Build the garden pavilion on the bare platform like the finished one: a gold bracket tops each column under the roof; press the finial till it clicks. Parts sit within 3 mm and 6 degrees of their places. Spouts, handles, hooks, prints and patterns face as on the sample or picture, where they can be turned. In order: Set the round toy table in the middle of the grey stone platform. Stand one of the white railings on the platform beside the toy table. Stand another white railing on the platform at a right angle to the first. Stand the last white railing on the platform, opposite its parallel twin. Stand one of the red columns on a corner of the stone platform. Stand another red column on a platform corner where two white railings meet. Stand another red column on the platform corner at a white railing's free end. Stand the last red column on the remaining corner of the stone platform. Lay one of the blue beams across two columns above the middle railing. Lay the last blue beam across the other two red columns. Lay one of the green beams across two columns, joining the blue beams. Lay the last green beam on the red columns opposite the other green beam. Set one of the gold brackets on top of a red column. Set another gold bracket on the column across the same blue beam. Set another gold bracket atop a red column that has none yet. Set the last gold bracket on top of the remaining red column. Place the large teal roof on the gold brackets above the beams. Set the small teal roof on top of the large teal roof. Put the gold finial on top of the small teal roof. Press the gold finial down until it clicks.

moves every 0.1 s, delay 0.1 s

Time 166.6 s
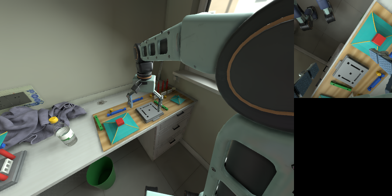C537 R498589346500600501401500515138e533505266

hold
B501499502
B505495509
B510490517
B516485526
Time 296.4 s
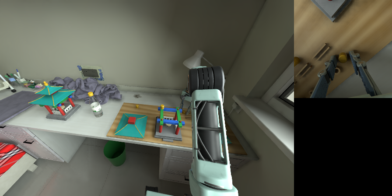C537 R576637391500600500422500562040e545535315

R500500500500500500460
R500500500
hold
hold
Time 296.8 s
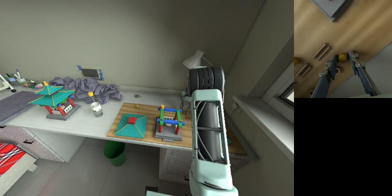C537 R576637391500600500422500562030e545534315

hold
hold
R500493500
R499482500
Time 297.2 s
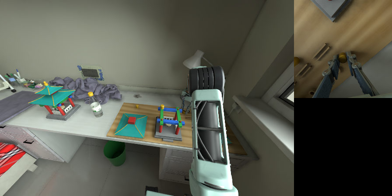C537 R576637391500600500422500562023e545534315

R496469496
R491460491
R488452487
R487450486
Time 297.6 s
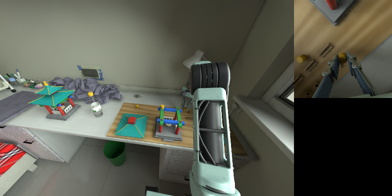C537 R574624389500600501422500562023e544529310

R486451485
R486450485
R486450486
R487452486
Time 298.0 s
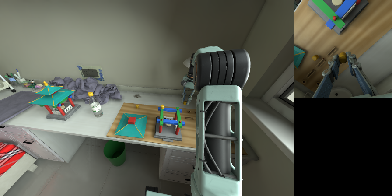C537 R568602382501600501422500562023e541520300

R485459484
R480469479
R476485475
R475501474
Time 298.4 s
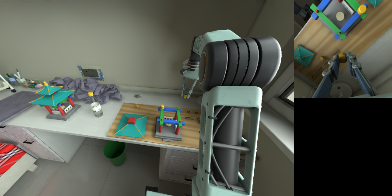C537 R561585375500600501422500562023e538513290

R478512478
R485517484
R492514491
hold
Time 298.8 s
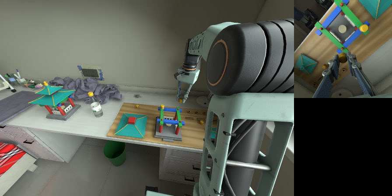C537 R552588365500600500422500562023e536509280

hold
hold
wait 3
R500501501
hold
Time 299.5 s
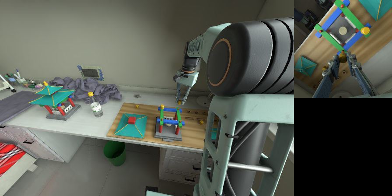C537 R552590364500600500422500562023e536508279

hold
hold
R500506499
R499511498
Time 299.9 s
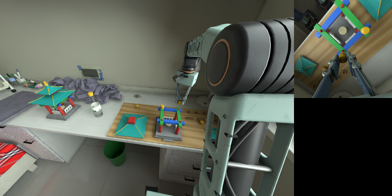C537 R552590365500600500422500562023e536508279

R499514499
R499514500
R500514500
R500512500
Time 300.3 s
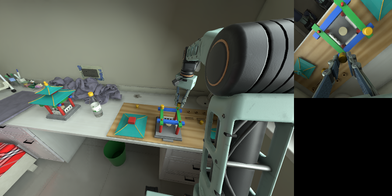C537 R551596364500600500422500562023e536509280

R502511501
R503511501
R502513501
R500514500
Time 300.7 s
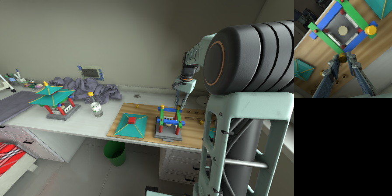C537 R552601364500600500422500562023e536509281

R499511499
hold
hold
R499503500
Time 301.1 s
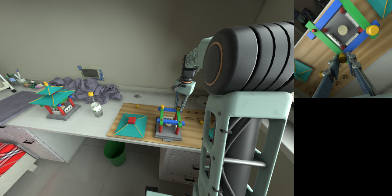C537 R552603365500600501422500562023e536509282

R499501500500500500517
R499500499
hold
R499500500
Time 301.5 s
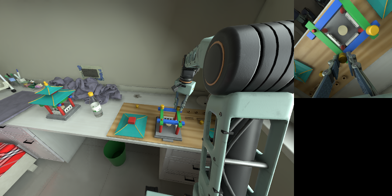C537 R552603364500600501422500562023e536509281

hold
hold
R500498500
R500487500
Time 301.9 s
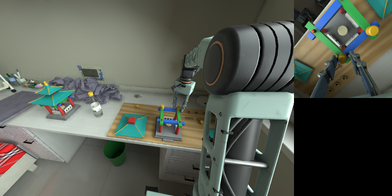C537 R552603364500600501422500562040e536509281

R501475500
R505465500500499500500
R511464500499498500500
R523471500499496500500
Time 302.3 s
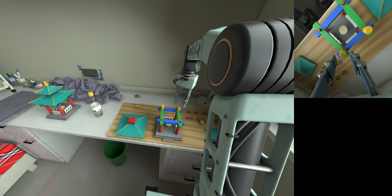C537 R553591364500600501421500561040e536508279

R533483500500495500500
R538501499500495500500e506503508
R537516499500495500500
R535531500500494500500
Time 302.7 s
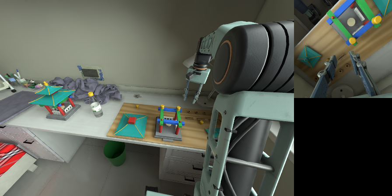C537 R569588364500600500416500555040e540509282

R533538500500495500500
R533542499500495500500
R533543499500495500500
R533542499500495500500
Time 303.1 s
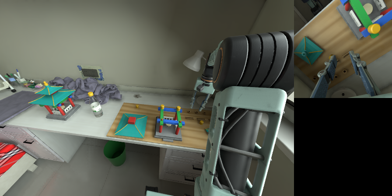C537 R581603364499600500413499549040e543512287

R533542500500495499500
R531540499501495499500
R527536499501496500500
R521527499500497500500
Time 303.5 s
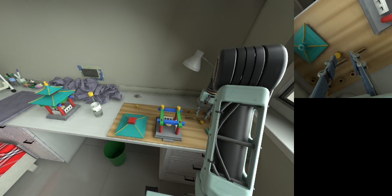C537 R595621364500600500409500542040e550518295

R515520500500498499500
R507510500
hold
hold
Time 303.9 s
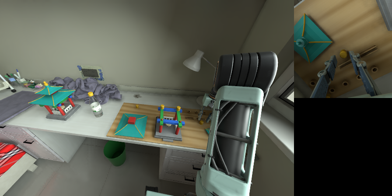C537 R601628364500600500408500540040e554521300

hold
hold
R500510501
R500519501
R499521501
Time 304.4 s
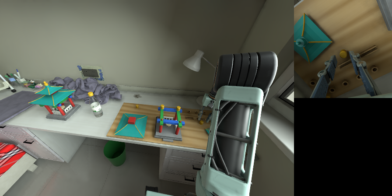C537 R601631364500600500408500540040e554523301

R500515500
R500509500
hold
hold
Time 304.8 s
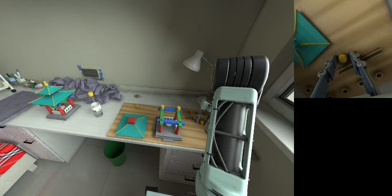C537 R600637364500600500408500540040e555524303

R500499499500500500460
hold
hold
hold
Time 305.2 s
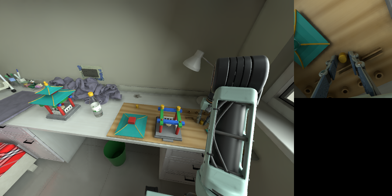C537 R600637364500600500408500540030e555524303

hold
hold
R500498500
R500488500
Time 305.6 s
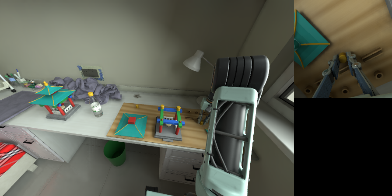C537 R600637364500600500408500540023e555524303

R499476500
R491467496
R482463492
R473462488
